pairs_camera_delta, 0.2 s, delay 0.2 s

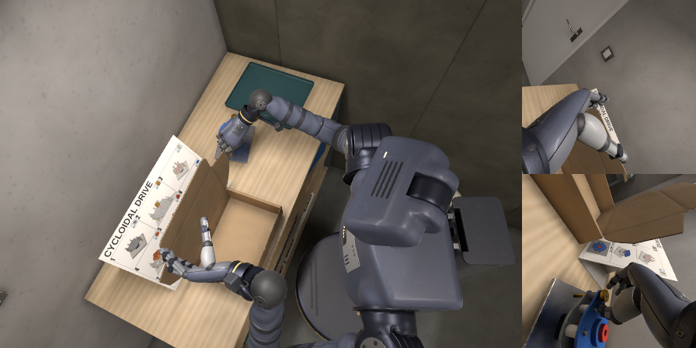R -120 -106 1256, -42 19 88, -47 79 -40, 19, tips 14 23 124, 16 71 125, 6 43 75, -10 40 66, -21 39 59. L -170 142 781, -50 -74 44, 79 -61 -13, 96, tips 15 12 123, 21 -106 124, 4 -106 125, -13 -107 122, -28 -104 102. Base. Camera 1198, -11 -39 -91

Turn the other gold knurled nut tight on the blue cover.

R: position x=+0 y=+0 z=+2 rotation rx=+4.8 ry=-12.8 rz=-8.8 grip=+2 thumb thumb_x=+1 thumb_y=-2 thumb_z=+1 index index_x=+0 index_y=+0 index_z=+0 middle middle_x=+0 middle_y=+0 middle_z=+0 ring ring_x=+0 ring_y=-1 ring_z=-1 little little_x=+0 little_y=+0 little_z=+0 | L: position x=+0 y=+0 z=+0 | base forward=+0 left=+0 turn_left=+0.0
